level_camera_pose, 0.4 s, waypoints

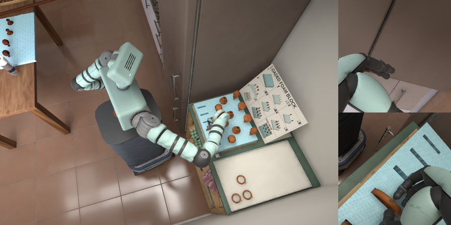R 228 1311 487, 6 91 -41, -28 41 87, 10, tips 14 23 90, 15 55 91, 5 36 62. L -375 1524 965, 3 94 33, -92 16 -35, 81, tips 13 10 103, 18 -89 104, 3 -90 105. Base. Camera 2216, -3 91 42, 100 3 0
R557828372506591459472541587010t500500500i500500500m500500500 L406881491503594533408516465081t500500500i500500500m500500500 B500500500

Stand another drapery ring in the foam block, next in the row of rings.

R557828372506591459473541587003t500505500i500494500
